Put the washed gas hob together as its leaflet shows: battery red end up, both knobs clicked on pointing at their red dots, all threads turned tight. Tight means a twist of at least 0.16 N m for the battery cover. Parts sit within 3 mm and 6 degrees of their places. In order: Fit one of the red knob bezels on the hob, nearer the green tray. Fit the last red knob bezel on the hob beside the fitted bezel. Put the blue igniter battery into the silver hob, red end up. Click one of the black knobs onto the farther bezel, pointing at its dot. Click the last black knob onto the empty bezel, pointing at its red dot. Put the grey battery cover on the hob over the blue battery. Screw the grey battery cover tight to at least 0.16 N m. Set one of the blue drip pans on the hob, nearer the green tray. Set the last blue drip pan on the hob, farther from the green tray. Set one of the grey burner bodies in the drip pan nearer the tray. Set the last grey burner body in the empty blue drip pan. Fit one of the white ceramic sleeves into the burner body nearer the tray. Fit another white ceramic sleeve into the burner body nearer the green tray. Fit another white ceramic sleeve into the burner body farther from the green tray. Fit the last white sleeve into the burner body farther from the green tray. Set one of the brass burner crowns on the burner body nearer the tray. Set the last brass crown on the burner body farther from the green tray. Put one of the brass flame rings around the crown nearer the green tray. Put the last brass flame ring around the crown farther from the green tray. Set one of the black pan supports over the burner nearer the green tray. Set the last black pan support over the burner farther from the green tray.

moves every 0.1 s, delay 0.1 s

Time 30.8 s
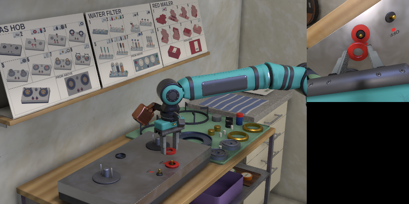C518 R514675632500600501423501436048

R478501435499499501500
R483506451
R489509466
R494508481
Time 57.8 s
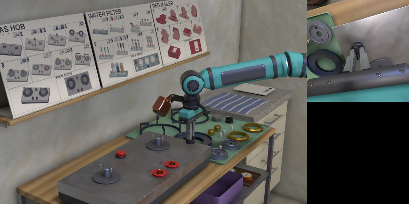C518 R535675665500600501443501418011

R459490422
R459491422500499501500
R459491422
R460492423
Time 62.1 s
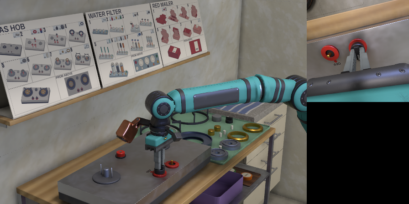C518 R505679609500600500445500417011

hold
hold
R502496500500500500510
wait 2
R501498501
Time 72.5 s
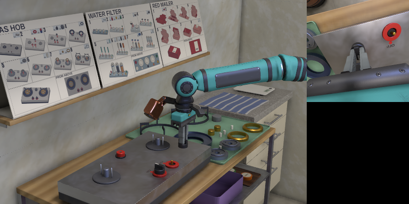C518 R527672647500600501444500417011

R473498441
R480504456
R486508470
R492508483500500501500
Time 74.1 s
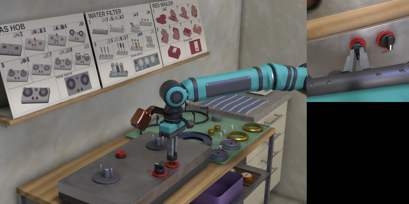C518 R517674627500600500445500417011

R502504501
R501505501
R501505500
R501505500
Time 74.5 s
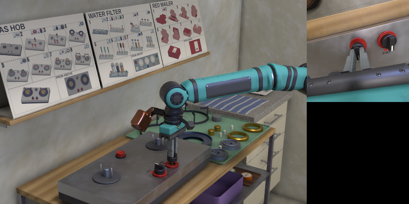C518 R517676627500600500445500417011

R501498500
hold
hold
hold
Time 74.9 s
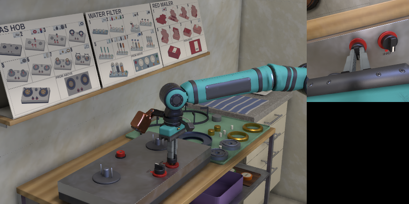C518 R517676627500600500445500417011

hold
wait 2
R502500501
R502502501
R502504501499500500500
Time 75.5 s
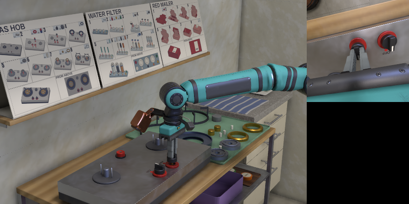C518 R517676627500600500445500417011

R501505500
R501505500
R501504500
hold
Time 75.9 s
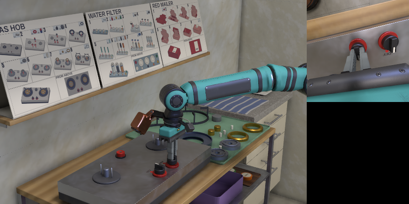C518 R517678627500600499445499417011

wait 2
R502502500
R502504500
R502507500
R501508500
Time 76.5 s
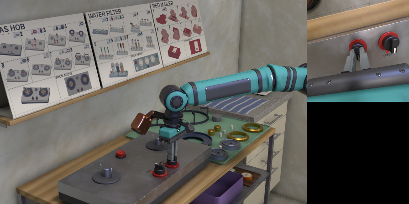C518 R517679627499600500445499417011

R501509500
R501508500
R502505501
R502501501
R502498501
R502496501
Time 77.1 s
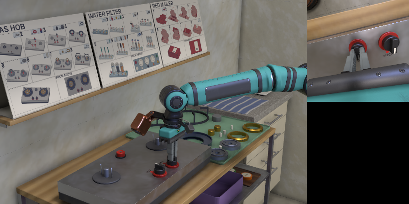C518 R517679627500600499445499417011

R502495501
hold
hold
hold
R502498500
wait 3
R502498501500500500540
R502498501500500500540
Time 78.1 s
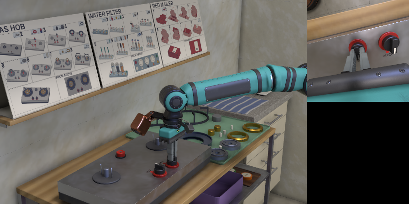C518 R517679627500600499445500417011

R502498501500500500540
R501498500500500500526
hold
hold
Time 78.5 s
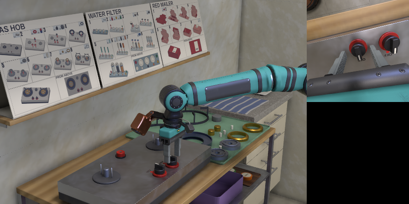C518 R517679627500600499445500417060

hold
hold
R501489501
R502480501
R503475504
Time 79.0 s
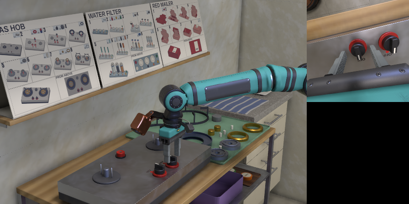C518 R517678627500600499445500417060

R504475507
R508482518
R512489530
R518496546
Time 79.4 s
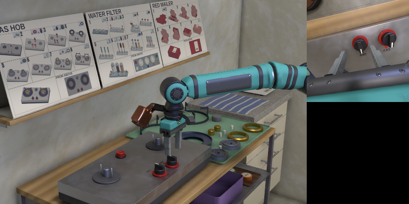C518 R518672630500600499445500417060

R523502559499500499500
R528507569499500498500
R531509577499500497500
R532510580499500497500
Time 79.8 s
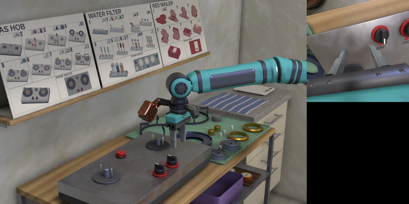C518 R525673647501600498445499417060

R533510582499500497500
R533510582498500497500
R533511582
R533511582498500497500
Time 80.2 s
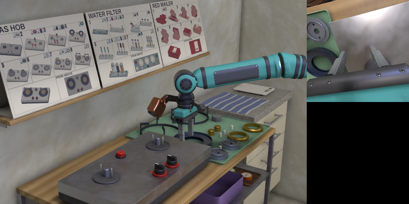C518 R535677675505600496445499417060

R533511582499500497500
R533510582499500497500
R533510583499500497500
R533510583498500496500
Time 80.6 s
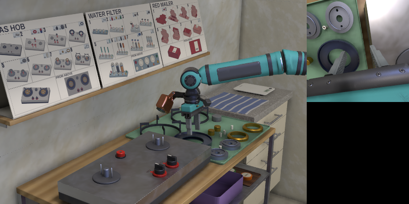C518 R544680697507600494445499417060

R533510583
R533510582498500496500
R533511582
R533510582499500496500
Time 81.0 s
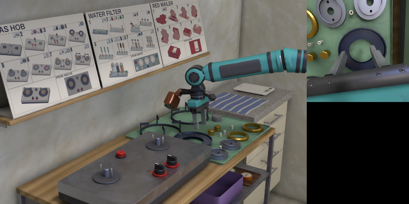C518 R555684725511599491445499417060

R533511583499500497500
R533510583499500496500
R532511583499500497500
R532511583499500497500
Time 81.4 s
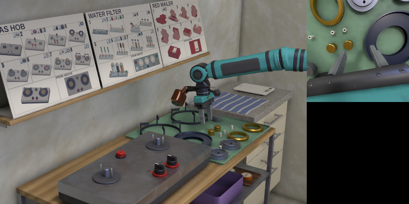C518 R563687747514598490444499417060

R532511582499500497500
R532510582499499497500
R531510580499499497500
R529510574
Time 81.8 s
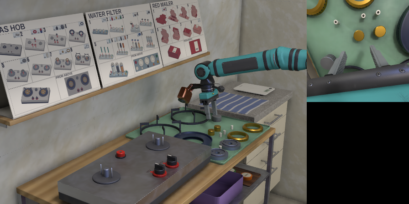C518 R573691772517598488445499417060

R525508566500500498500
R521507553500500498500
R516505541
R510503526
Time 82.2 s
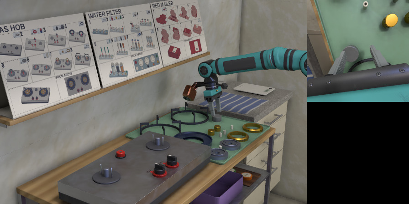C518 R581693792519597486445499417060

hold
hold
hold
hold
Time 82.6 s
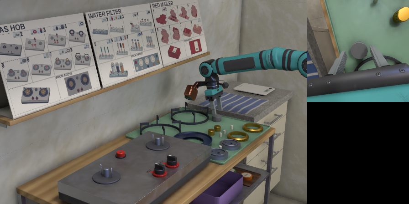C518 R582694797520597487445500417060

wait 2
R499498498
R499499497
hold
R500499498
hold
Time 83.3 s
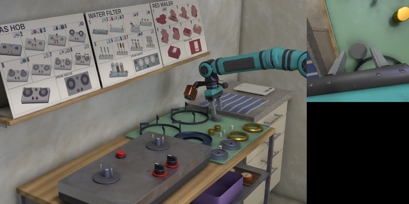C518 R582694796520597487445500417060

hold
R501504499
R501510499
R501517499
R500521499
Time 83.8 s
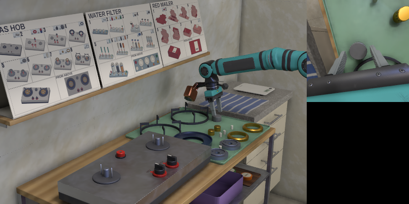C518 R582696796520597487445500417060

R500520499
R500516499
R500510499
hold
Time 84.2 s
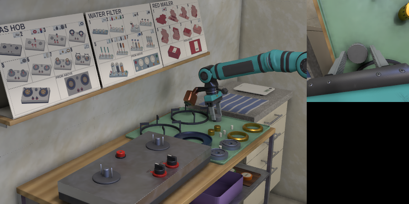C518 R582703796520597487445500417060

hold
hold
hold
R501498499500500500460
R501498499500500500460
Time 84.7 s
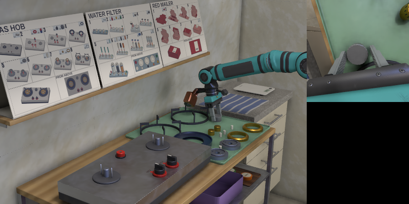C518 R582703796520597487445500417060

R501498499500500500460
R500499499500500500490
R500499499500500500490
R500499499500500500490
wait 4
R495494489500496500500
R490489477500492500500
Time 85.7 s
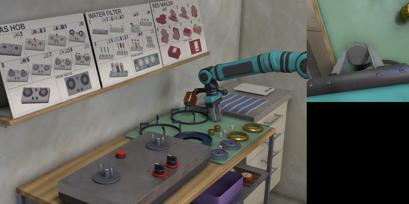C518 R582703796520597487445500417049

R485484467500488500500
R483482461500486500500
R478479454500482501500
R473475446500477501500
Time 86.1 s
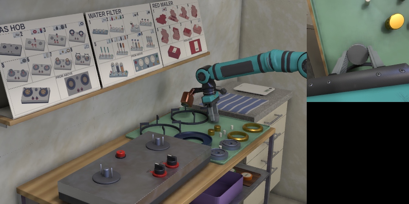C518 R578699787521597489455500411049

R468472437500472501500
R465471432500468500500
R463470429500464500500
R462470429500462500500
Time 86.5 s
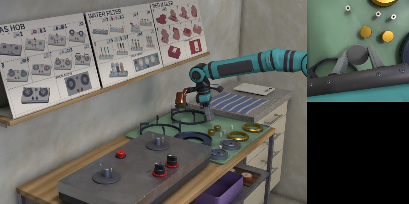C518 R568691769523597496483500401049

R461471428500460500500
R459472429500458500500
R458472429499457500500
R457473430499456500500
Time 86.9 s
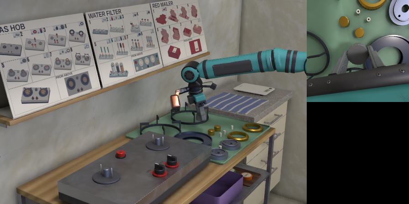C518 R555683747523597507526501403049

R456474430499455500500
R454476430500454500500
R453477430500454500500
R451478430500454500500
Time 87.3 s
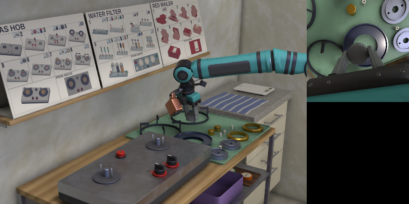C518 R542675726517597517568500427049

R449479431500454500500
R448481432500453501500
R446484433500454501500
R444486433500454500500
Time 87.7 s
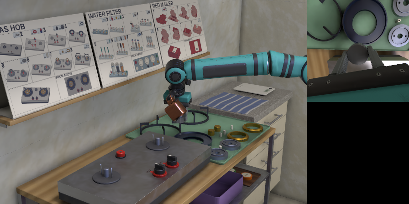C518 R526669704508597523595500468049

R441488434500456500500
R439492435500456500500
R438494437500458501500
R437496438500459501500
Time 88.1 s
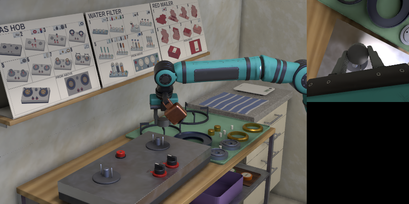C518 R507666684496597524599500515049

R436498439500461501500
R435499439500463501500
R436502441500466501500
R439506443500469501500
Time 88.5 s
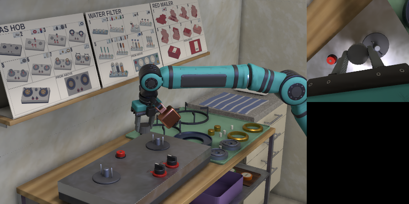C518 R485666663486597520582500557049

R447513450500474500500
R457519459500479500500
R471523472500486500500
R483523483499491501500
